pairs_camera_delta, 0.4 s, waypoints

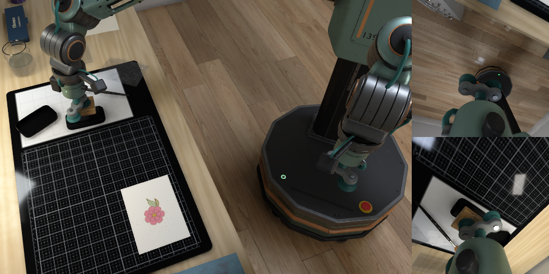R -304 -62 938, -8 67 74, -31 69 -66, 0. L 235 65 697, -2 59 80, -47 -72 52, 40. Camera 784, 0 -60 -80

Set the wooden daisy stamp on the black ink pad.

R: position x=-8 y=+8 z=+17 rotation rx=+0.4 ry=+2.1 rz=-3.0 | L: position x=+0 y=+0 z=+0 rotation rx=+0.0 ry=+0.1 rz=+0.0
